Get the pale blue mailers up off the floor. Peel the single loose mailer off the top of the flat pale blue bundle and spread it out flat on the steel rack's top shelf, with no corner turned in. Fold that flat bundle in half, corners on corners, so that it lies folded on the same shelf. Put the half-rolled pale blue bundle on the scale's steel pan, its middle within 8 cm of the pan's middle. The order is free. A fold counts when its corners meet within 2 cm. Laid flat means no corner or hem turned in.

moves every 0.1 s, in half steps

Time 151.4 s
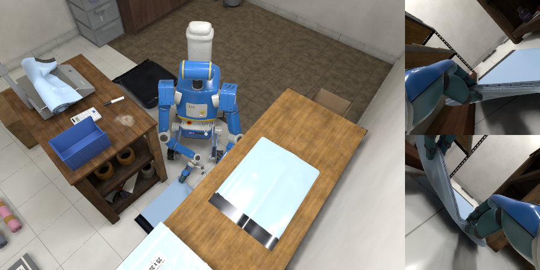C556 R467983463466584457447445435006t514536623i522555627m504559627e432910524 L492965421464582455552558563008t515473626i521451625m503450625e569910518

hold
Rt504527488 Lt503461485m502511495
hold
hold
R487506501t504525489i497478490m501487493 Lm501512494
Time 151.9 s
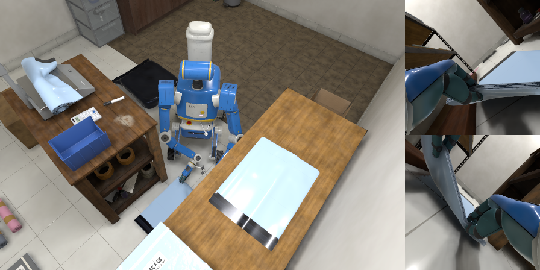C556 R467985463467584457447446435006t514536623i522555627m504559627e433910524 L492964421463582455551558563008t516473626i522451625m504450625e570909518

R482510501500502503500t502512496i499492496m500497497
R479508498t501492500i499513500m500510498 L507492496
R482502495498502504500t500483501i499518499m500511498
R488500492497502506500t500480501i498518498m500515499
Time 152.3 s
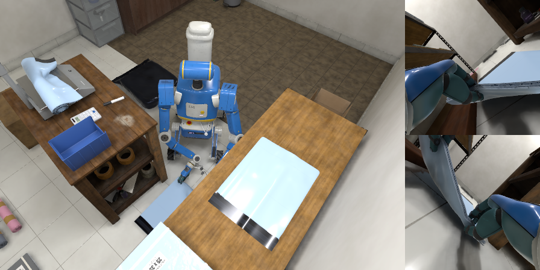C556 R464986462465583457448445435020t515530623i522565626m504566625e432910525 L493964421463581455551558563008t517474626i522452625m507450626e570909518

R493496490496500504500t500486501m500510501
R492494488t500493501i499505500m500505501
R491494487i500500501
R488494487t501496501
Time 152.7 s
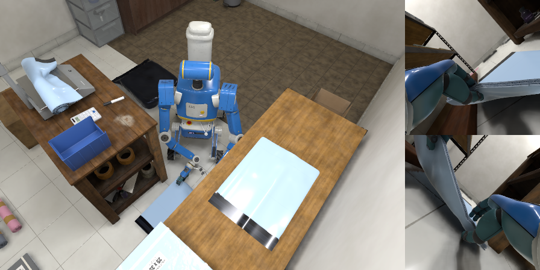C556 R463985460464582456449443436042t515519624i521576625m504575626e433910524 L493964420463582455551558563008t518474626i522452625m507450626e570909517

R486494485
R486490485
R486486485
R491482487e489490485
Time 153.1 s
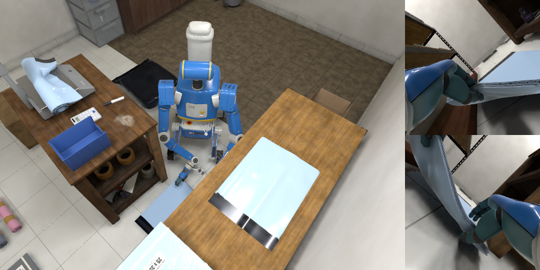C556 R460984458463582456449443436044t516516625i521575626m504575626e430909523 L493964420463582455551558563008t517474626i522452625m507450626e570909517

R491484487t500501500
R493486490
R495490494t500503500
R497492497t500504500
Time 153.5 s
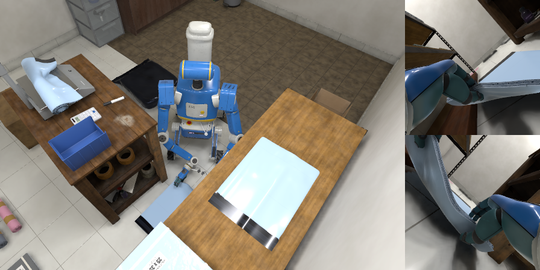C556 R459982456463582456449443436045t515515625i521575626m504575626e429908521 L493964420463582455551558563008t518474626i522452625m507450626e570909517

Rt500504499
Rt500504499
hold
hold
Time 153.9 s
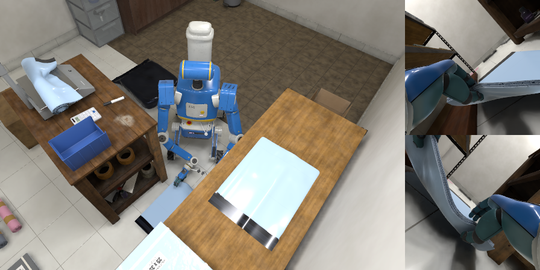C556 R459982456463582456449442436041t515519624i521575626m504575626e428907521 L493964420463582455551558563008t517474626i522452625m507450626e570909517

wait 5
Rt499502500i500497500m500498500
Rt500505501i500494500m500494500
Ri500494500
Rt500505500i500493500m500494500
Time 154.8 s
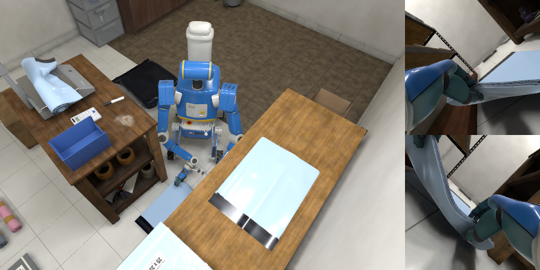C556 R459982456463582456449442436033t515522625i521569626m504570626e428907521 L493964420463582455551558563008t517474626i522452625m507450626e570909517

Rt500507500i500493500m500494500
Rt500507500i500493500m500494500
Ri500493500m500494500
Rt500507499i500493499m500494499
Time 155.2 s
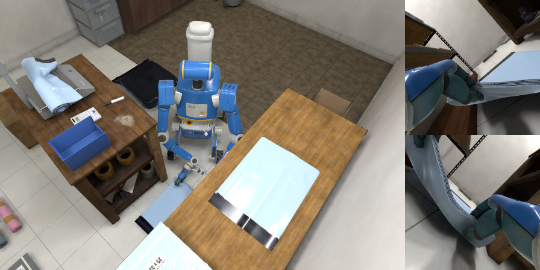C556 R459982456463582456449442436019t515527625i521561626m504562626e428907521 L493964420463582455551558563008t517474626i522452625m507450626e570909517

Rt500508499i500493499m500494499
Rt500508499i500494500m500495500
Ri500495500m500496500
Rt500502499i500494499m500496500
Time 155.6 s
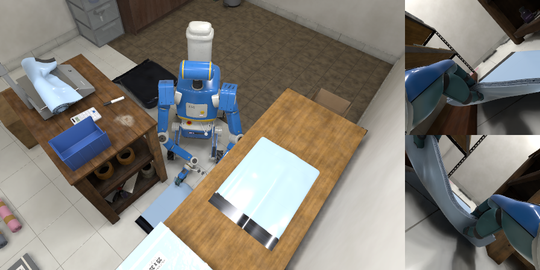C556 R459982456463582456449443436011t515530625i521556626m504556625e428907521 L493964420463582455551558563008t517474626i522452625m507450626e570909517

Ri500492499m500495500
Rm500495500
Ri500493498m500495500
Rm500495500
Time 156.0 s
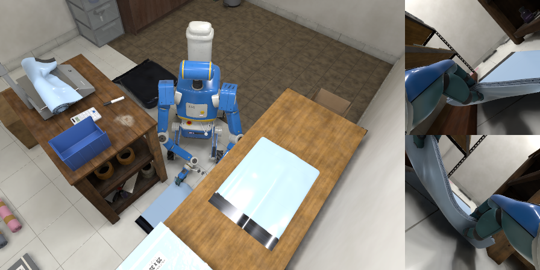C556 R459982456463582456449442436010t515526625i522552626m504551626e428907521 L493964420463582455551558563008t518474626i522452625m507450626e570909517

Ri499497499m500499500
Rt502518495i498490496m500497497
Rt503529491i498483493m500493495
Rt504536486i498478489m501490494
hold
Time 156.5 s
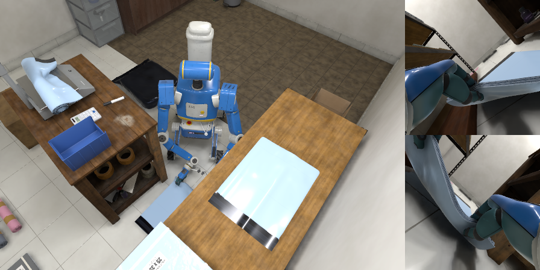C556 R459982456463582456449442436008t513527625i519551626m505550625e428907521 L493964420463582455551558563008t518474626i522452625m507450626e570909517

Ri500478489
hold
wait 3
Rm498490495
hold
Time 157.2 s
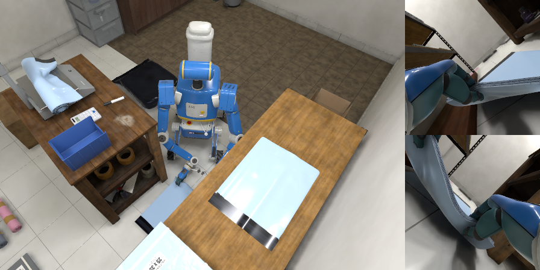C556 R459982456463582456448443436007t514528625i521551626m504550625e428907521 L493964420463582455551558563008t518474626i522452625m507450626e570909517

hold
Rt504536486i497477489m502490495
hold
hold
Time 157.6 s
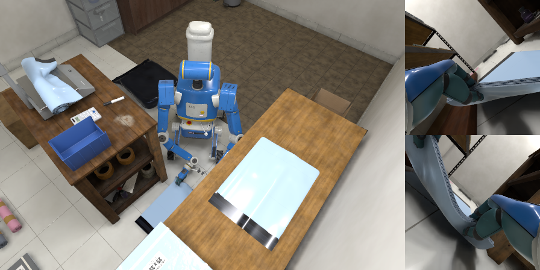C556 R459982456463582456448443436007t515527625i522550626m506549625e428907521 L493964420463582455551558563008t518474626i522452625m507450626e570909517

Rt504537486
hold
hold
R506474503497500503500m498489494 L514484506497500500500
R514452509496500504500 L525472512496500501500
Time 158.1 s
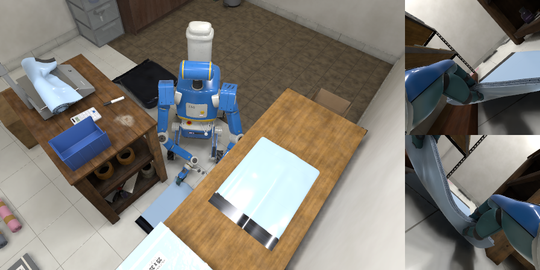C556 R459979456463581455449441437007t515527625i522550626m508549625e428907521 L494963421463581454551559563008t518474626i522452625m507450626e571909518

R521434511494500503500 L535466517494500503500
R522430512493500504500 L536464518496500504500
R522426512493500504500e489486483 L538464520494500505500
R522426515494500505500e492484480 L539462518494500505500
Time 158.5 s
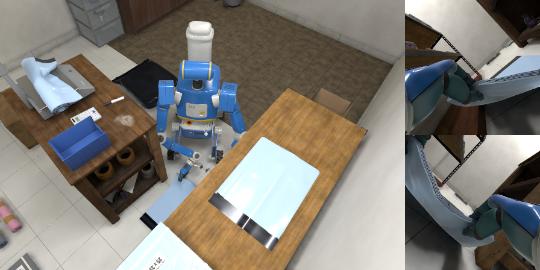C556 R463966458461578452450438439007t515527625i522550626m508549626e425905518 L501957424461578452549562561008t518473626i522452625m507450626e579908522

R522428515494500505500m497489494e493488487 L538464520493500504500
R525428515494498505500e496502504 L539462518493500504500
R522432512493498504500e496516523 L536466518493500504500
R518440513493500504500e499526537 L532470517496500504500
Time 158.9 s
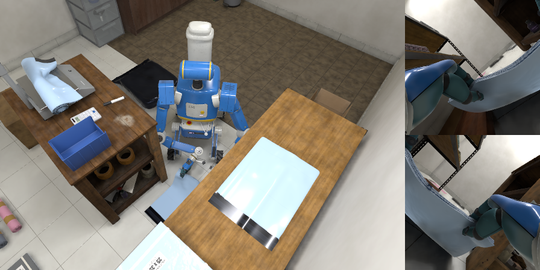C556 R468953461459576449453434441007t515527625i522550626m508550626e423905519 L508951428459575448548566558008t518473626i522451625m507450626e586908529

R511458509e502520528 L521478511
hold
hold
hold
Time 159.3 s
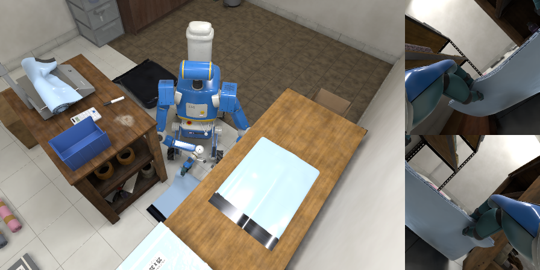C556 R469950462458574448453433442007t515528625i522550626m508550626e424907522 L510949429458575448547566558008t518473626i522452625m507450626e588907531

hold
L500494500
R500490500 L500490500
R500482500e500486500 L500482500e499488501
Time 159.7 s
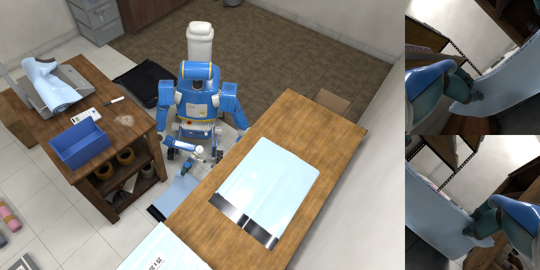C556 R469949462458574448453433442007t515528625i522550626m508550626e424907522 L510949428458575448547567558008t518473626i522452625m507450626e588907531

R499472501e500476500 L501470501e497478503
R500462503e501466501 L501460501e497468503
R500456503e500462500 L501456501e500460500
R501448501e500456500 L500448500e504452496
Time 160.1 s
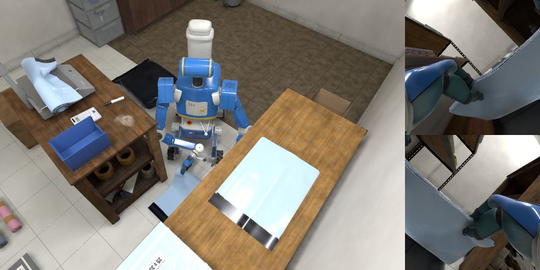C556 R469942462458574448453433442007t515527625i522550626m508550626e423902522 L510942429458575448547567558007t518473626i522452625m507450626e588902531

R500440500e497452497 L500438500e509446495
R500440500e499452499 L500440500e507448496
R499444501e499452499 L501442501e504450499
R500446503e500454500 L501444501e504452499
